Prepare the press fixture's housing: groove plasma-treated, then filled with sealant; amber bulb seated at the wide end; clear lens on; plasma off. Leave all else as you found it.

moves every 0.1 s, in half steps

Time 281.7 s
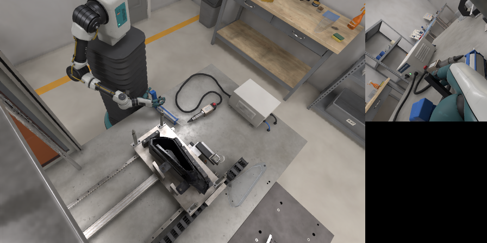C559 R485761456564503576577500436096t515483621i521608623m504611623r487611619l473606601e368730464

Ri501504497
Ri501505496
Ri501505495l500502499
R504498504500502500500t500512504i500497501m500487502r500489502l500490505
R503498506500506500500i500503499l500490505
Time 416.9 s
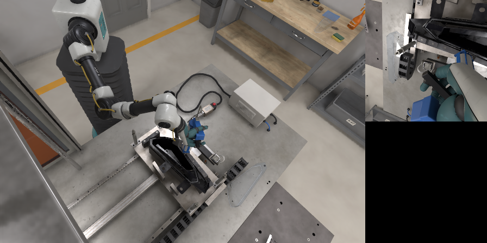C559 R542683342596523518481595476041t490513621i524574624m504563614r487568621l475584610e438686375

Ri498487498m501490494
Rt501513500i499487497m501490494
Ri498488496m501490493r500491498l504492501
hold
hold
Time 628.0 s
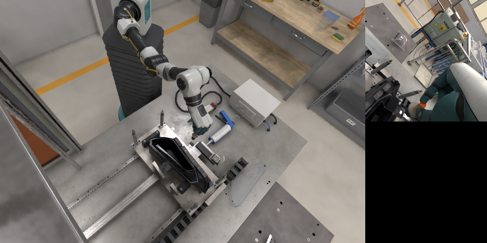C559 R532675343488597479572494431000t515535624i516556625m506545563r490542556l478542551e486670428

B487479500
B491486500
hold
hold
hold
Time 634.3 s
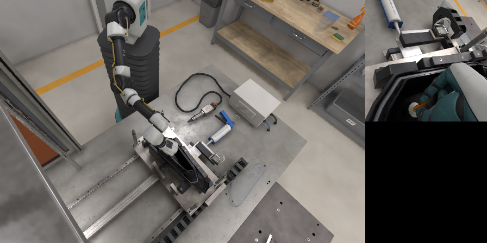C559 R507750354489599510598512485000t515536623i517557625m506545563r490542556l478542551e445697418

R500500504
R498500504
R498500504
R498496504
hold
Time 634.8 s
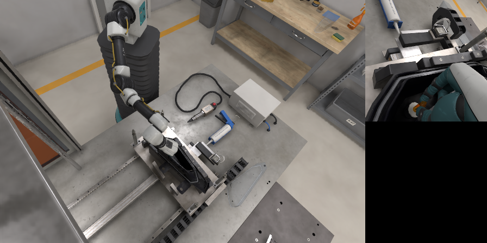C559 R507750354490599510598512485000t515536623i517557625m506545563r490542556l478542551e445697418

hold
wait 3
R500496504
R502496504
R504496504
R506496505
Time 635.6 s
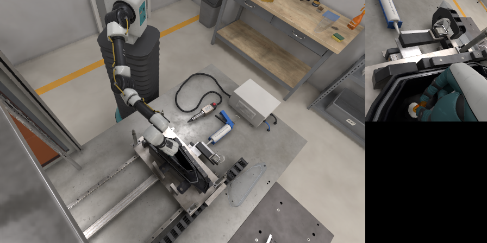C559 R508751354490599510598512485000t515536623i517557625m506545563r490542556l478542551e446697418

R506496505
R506496505t503509497
R500496504498498496500
R495496506499496492500
R491496505499492486500
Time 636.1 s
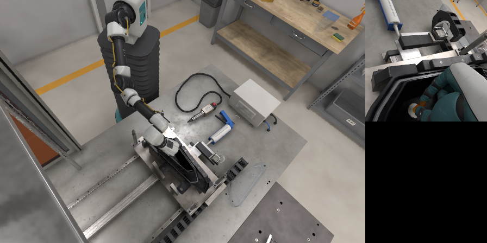C559 R509751354493599509599509486000t516536623i517557626m506545563r490542556l478542551e446697418

R491494505499492484500
R491494505499492484500
R491494505497492486500
R491496507497492486500
R491496507497492486500t500509497i501490496
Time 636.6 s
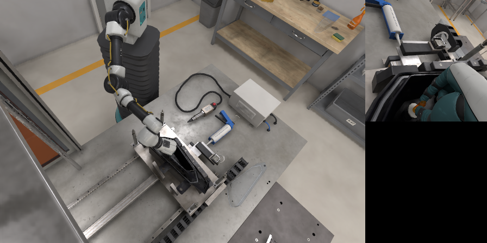C559 R508751354504600508600496493000t517536623i517557626m506545563r490542556l478542551e438696417

R493496505
R496496504501498494500
hold
hold
hold
hold
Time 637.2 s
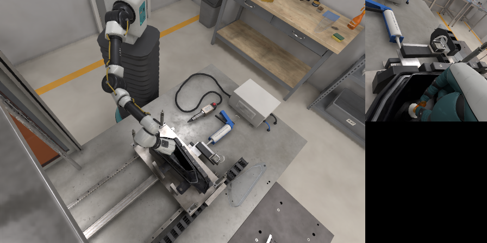C559 R507751354508599508600493495000t516536623i516557625m506545563r490542556l478542551e436695416

hold
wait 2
R499498506498500498500
R497498506494500495500
R493500505493502493500
R493500505491502493500
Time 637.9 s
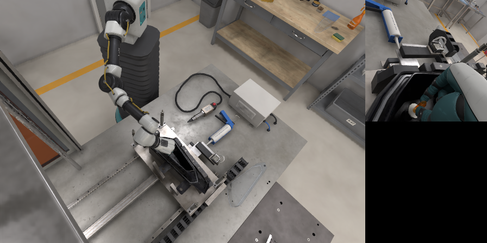C559 R507751354511599504599490495000t516536623i516557625m506545563r490542556l478542551e432695416

R493502505490502497500
R497504506490500499500
R498504504490502503500t500509497i502490496
R499504506490502505500
R500496504502500498500
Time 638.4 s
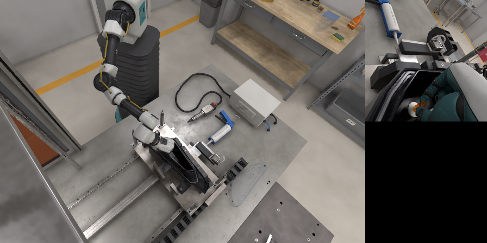C559 R506752355510599497599490495000t516536623i516556625m506545563r490542556l478542551e426694416

hold
hold
hold
hold
hold
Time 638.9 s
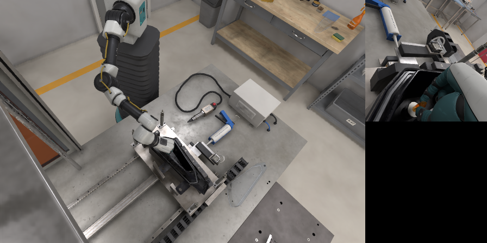C559 R506752355512599500599488495000t516535623i517556625m506545563r490542556l478542551e427694416

hold
R498498502498500502500
R498500502494500503500
R498500504493500505500
R498502504493500505500
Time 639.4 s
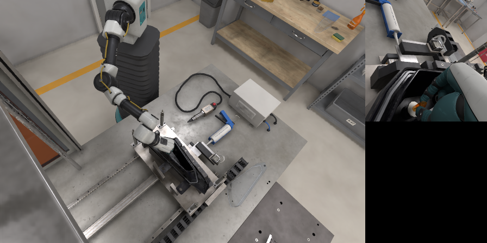C559 R506752355509600496599491495000t516536623i517556625m506545563r490542556l478542551e427694416

R500502502493500505500
R500504502495500506500
R500496504500500500500
hold
R498496502500500498500
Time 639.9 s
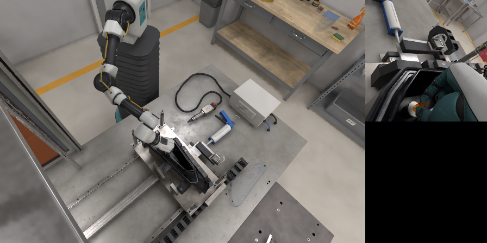C559 R506752355508600495600492495000t516536623i517556625m506545563r490542556l478542551e426695416

R500496502
hold
Rt499509498i501490497
hold
R498498502500500496500
R498500500503500492500
R498502500
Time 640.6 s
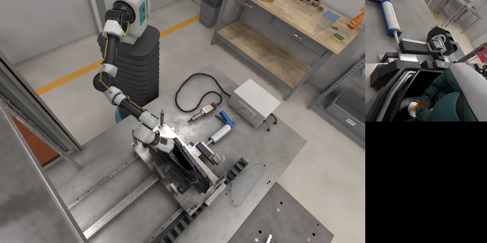C559 R506752354510599495599490496000t516536624i516556625m506545563r490542556l478542551e426694416

R498504500
R500496502
hold
hold
hold
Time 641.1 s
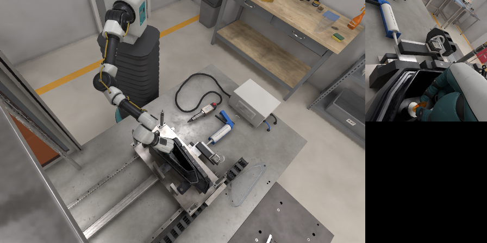C559 R506752354511599496599489495000t515536624i516557625m506545563r490542556l478542551e426694416

R500498504
hold
hold
R500498504496506502500
R500498504490512505500
R499498506485516509500
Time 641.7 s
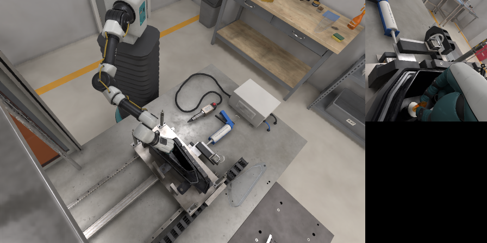C559 R506752354510599493599490492000t515536624i516557625m506545563r490542556l478542551e424694416

R501498508485516511500
R501498506487518509500
R501496506487520507500
R501498506490522505500
R501496506490522505500
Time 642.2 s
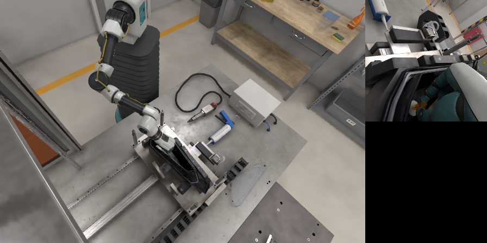C559 R506752354501598482597495478000t515535624i516556625m506545563r490542556l478542551e419695417

R502496504492522503500
R502496504494524503500
R502498502496524504500
R502498502496524504500
R502498502496524504500
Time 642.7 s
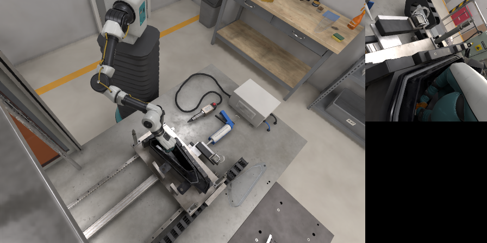C559 R506752354494597478591497460000t514535624i516556625m506545563r490542556l478542551e420701420

R502496504498524502500
R502496504498516502500
R500496502
hold
R500496502500500500500
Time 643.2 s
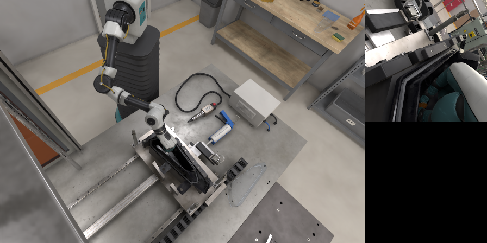C559 R506752354490597477586497450000t514535624i516556625m506545563r490542556l478542551e422704422

hold
R500498502t502510497
hold
R500500502
R500502504500502500500
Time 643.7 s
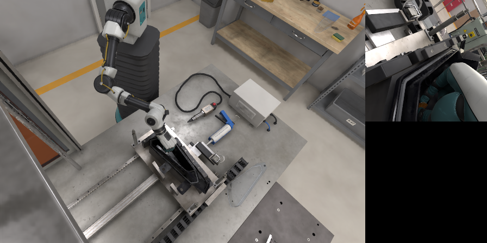C559 R506752354490597478586497450000t514535624i516556625m506545563r490542556l478542551e423704422

R500504504
R500504502
R500496502
hold
hold
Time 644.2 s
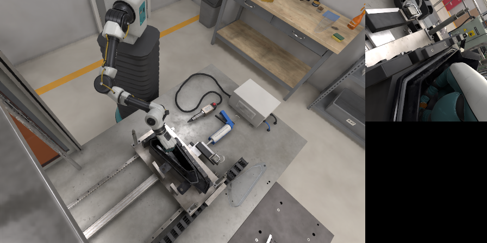C559 R506753354490597478586497449000t514535624i516556625m506545563r490542556l478542551e423705422

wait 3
R500498502t502511496i501492497
hold
R500500502
hold
R500500504
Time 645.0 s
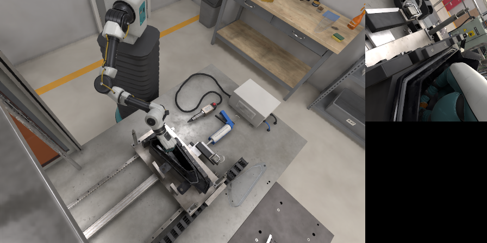C559 R506753354490597478586497449000t514535624i516556625m506545563r490542556l478542551e423705422

hold
hold
R500500502
hold
hold
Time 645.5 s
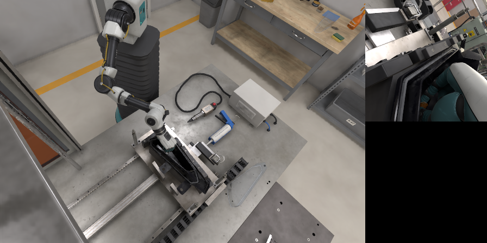C559 R506753354490597478586497449000t514535624i516556625m506545563r490542556l478542551e423705422

Rt502505499i501496499
Rt500500501i500499500
Rt500498500i500502500
Rt500498500i499502500
Rt500499499
Ri500501500
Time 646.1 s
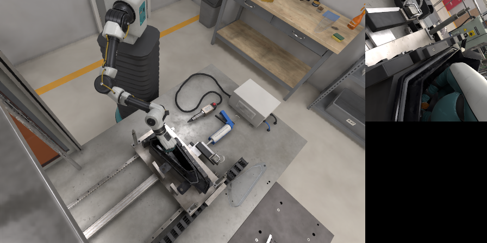C559 R506754354490597478586497449004t514533624i516558625m506545563r490542556l478542551e423705422

Ri500502500
Rt501500500i500503500m500501503r500498503l500499501
Rm500499507r500498506l501498505
Rm500499504r500498505l500498504
Rt500499501m500499506l500498506
Rm500499505r500500502l500499504
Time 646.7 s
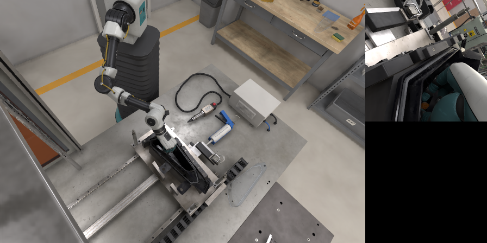C559 R506753354490597478586497449006t515532624i516561625m506544569r490540562l478539556e423705422

Rm500499504r500500502l501500504
Rm500500502r500500502
Rm500500501r500500502
R500496502r500500502
R500496500
hold
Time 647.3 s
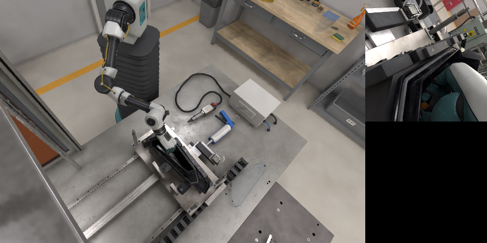C559 R506753354490597478586497449006t515531625i516561625m506543574r490540565l479539560e423705422

hold
hold
R500482504
R501468506
R503446506
R503434508
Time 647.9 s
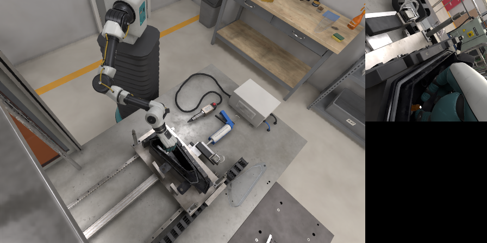C559 R506749355490597478586497449006t515531625i516561625m506543574r490540566l479539560e422702421

R505412509
R507402511502496502500
R511408511504488502500
R511428511506480503500
R509448509508470505500
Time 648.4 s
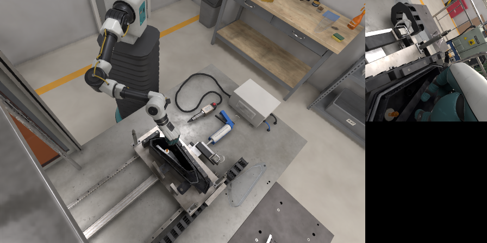C559 R508728356491597479590499457006t515532625i516561625m506543574r490540566l479539560e419686413

R509462507510464505500
R509468507510460503500
R509472509510460501500
R505470509508460499500
R505470510508460497500
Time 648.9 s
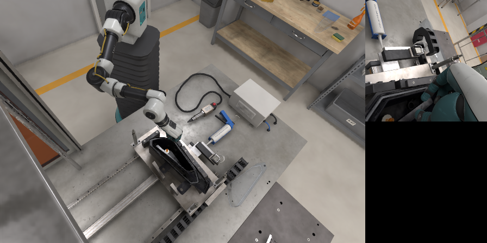C559 R511722358495599484599503488006t515532625i516561625m506543574r490540566l479539560e422682412

R503470510507460495500
R503470512507460495500
R499472512507460493500
R499472514507460491500
R499474514505460490500
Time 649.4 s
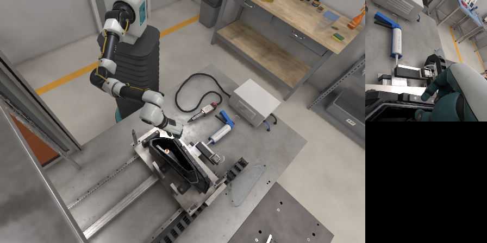C559 R512715360506599490598496521006t515532625i516561625m506543574r490540566l479539560e427681411

R499474514505462490500
R499482510503476492500
R499490508502490496500
R497496506500498500500
hold
hold
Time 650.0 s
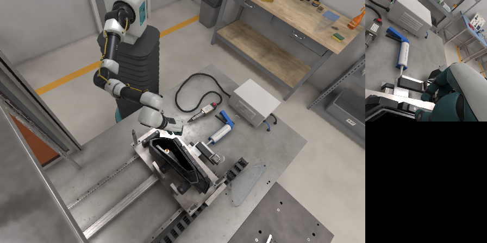C559 R512713362511599493593492535006t515532625i516561625m506543574r490540566l479539560e431682411

Rt500498500i499504500m500501501
Rt500483502i499517501m499504513r499500506l500499501
Rt499461499i498546494m498527535r498509529l501499514
Rt499447489i501557485m497564537r496544547l497519539
Rt499453483i505543484m499578518r496575536l492561539
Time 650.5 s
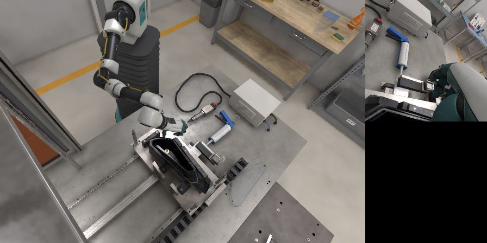C559 R512713362511599492593492535096t514485621i515614617m503587616r487564609l477546591e431682411

Rt499471485m500555500r498573510l489581510
Rt501486489i504510493r502543493
Rt502494494m500510496l499526484
Rr501511494l501509491
Rr500508496l501505493 B500501499
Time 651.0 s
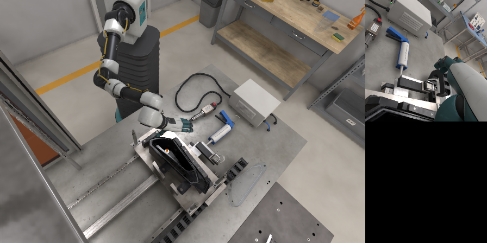C559 R512713362511599493593492535096t515464606i520629607m504630609r488628606l470622587e431682411

Rm500501499 B502505498
B504511496
B506517493
B508523490
B511529488
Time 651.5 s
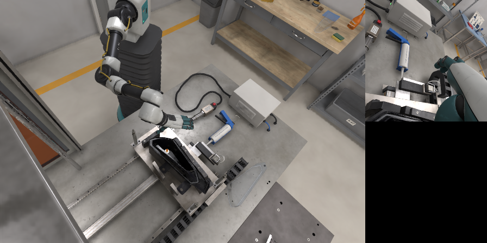C559 R512713367511599492594492533096t515464606i521629607m504631608r487631605l470623586e432681417

B513534486
B515539484
B517544481
B519548480
B520553478
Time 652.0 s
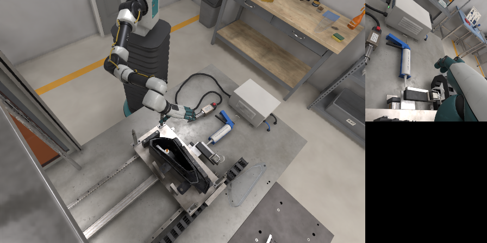C559 R516713381511599492596492527096t515464606i521629607m504631608r487631605l470623586e438681435

B522557476
B524561474
B525563473
B526566472
B527569471
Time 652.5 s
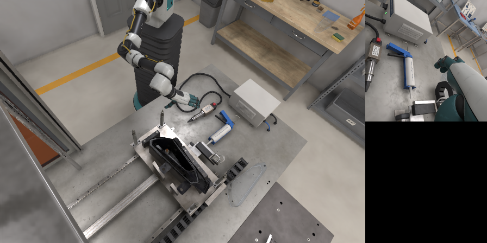C559 R522713402510599491598492517096t515464606i521629607m504631608r487631605l470623586e450681462

B527570471
B528572469
B529573469
B529574469
B529574469
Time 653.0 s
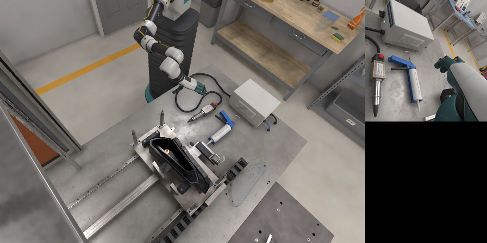C559 R531713423509599490599492508096t515464606i521629607m504631608r487631605l470623586e467681492

B528572469
B528571470
B528571470
B527568471
B525565472
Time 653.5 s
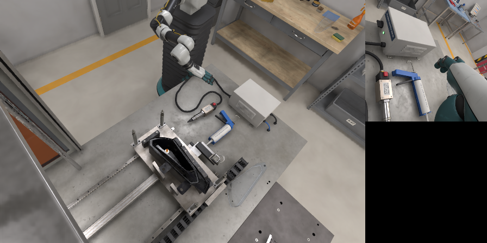C559 R543713444508599489600492497096t515464606i521629607m504631608r487631605l470623586e487682520

B524563474
B523560475
B522557476
B521553478
B519548480
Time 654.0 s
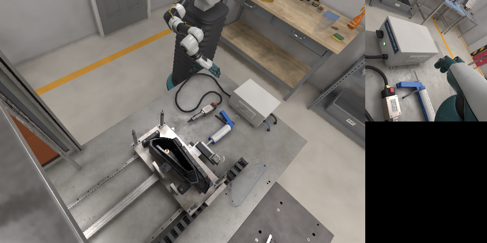C559 R556713463506599488599492488096t515464606i521629607m504631608r487631605l470623586e505682542

B516542482
B514538484
B512533486
B510528488
B508522491
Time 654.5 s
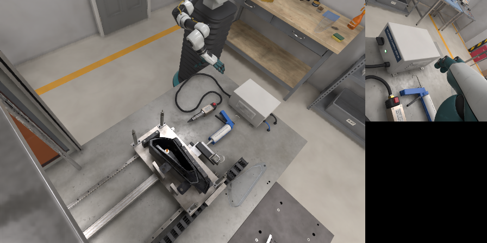C559 R563713471506599488598492483096t515464606i521629607m504631608r487631605l470623586e518682554

B506516493
B504510496
hold
B502501499
B504501498
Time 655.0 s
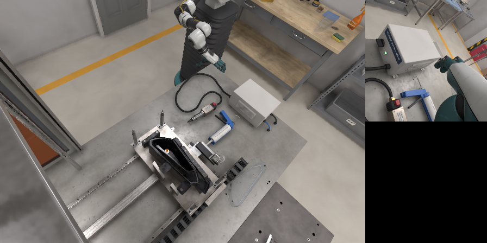C559 R564713473506599488598492481096t515464606i521629607m504631608r487631605l470623586e521682557

B507502498
B509504497
B512505496
B516506494
B519507493
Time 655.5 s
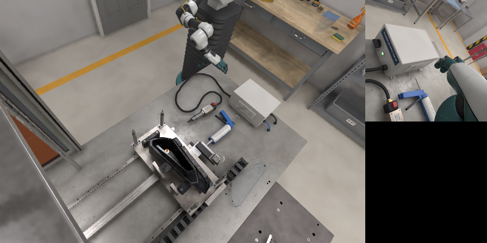C559 R568713471505599487598492480096t515464606i521629607m504631608r487631605l470623586e525681556

B522508492
B524509492
B527510491
B530511490
B532512488
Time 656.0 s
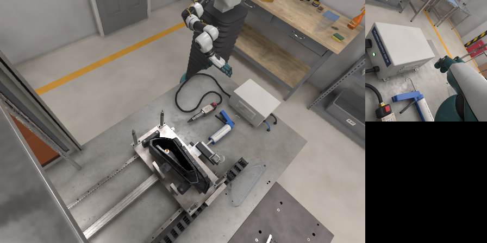C559 R574713466505599487597492477096t515464606i521629607m504631608r487631605l470623586e534681552

B534513488
B536514487
B539515486
B542516485
B543516485
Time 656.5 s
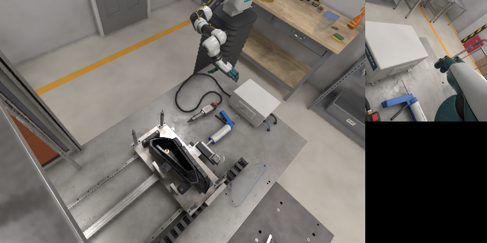C559 R584713457505599487596492472096t515464606i521629607m504631608r487631605l470623586e547681546

B545517484
B547517484
B549518483
B551519482
B552519482
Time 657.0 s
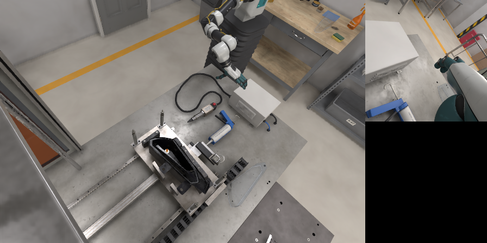C559 R595713446504599487594492466096t515464606i521629607m504631608r487631605l470623586e563682537

B553519482
B553520481
B555521480
B556520480
B557520480
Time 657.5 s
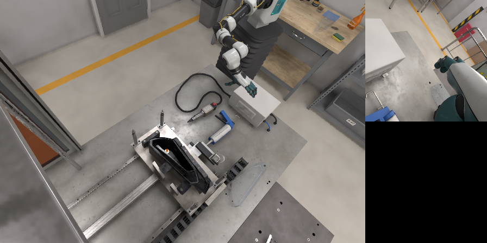C559 R607713433503599487591492460096t515464606i521629607m504631608r487631605l470623586e582682526

B557521480
B558522480
B558521480
R504496502 B557521480
B558521480
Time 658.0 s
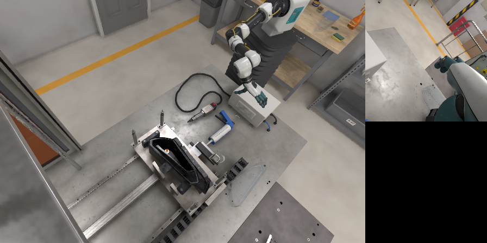C559 R619713417502599487588492453096t515464606i521629607m504631608r487631605l470623586e600682512

B558521480
B558521480
B558521479
B557521480
B555520481
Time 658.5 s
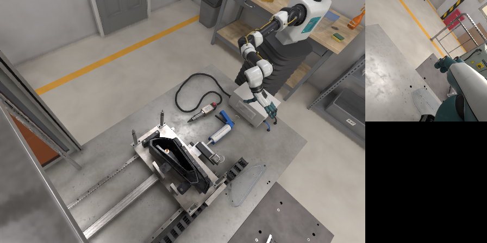C559 R629713402501599487585492447096t515464606i521629607m504631608r487631605l470623586e617682497

B554520481
B553520481
B552519481
B550518482
B550518483
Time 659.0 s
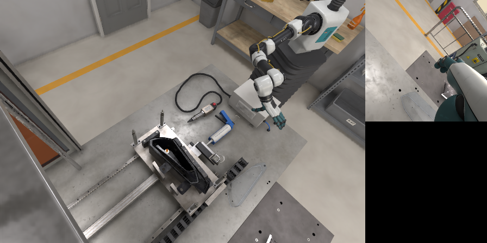C559 R637713387500599487581492442096t515464606i521629607m504631608r487631605l470623586e632682483

B548518484
B546517484
B544516484
B542516485
B540515486
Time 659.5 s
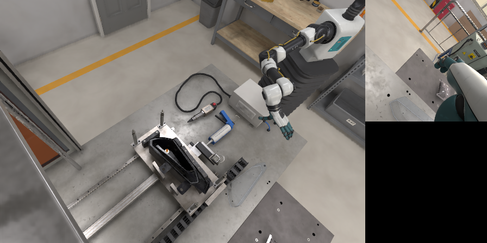C559 R644713374499599487578492437096t515464606i521629607m504631608r487631605l470623586e644682470

B537514487
B535513488
B532512489
B530511489
B528510490
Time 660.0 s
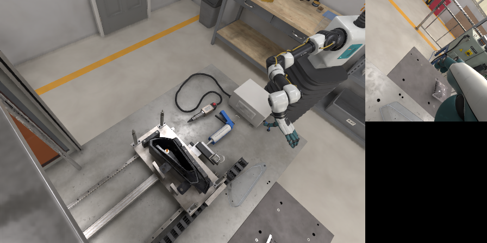C559 R648713364499599487575492434096t515464606i521629607m504631608r487631605l470623586e652682459

B525510491
B522509492
B519507493
B516506494
B514505495
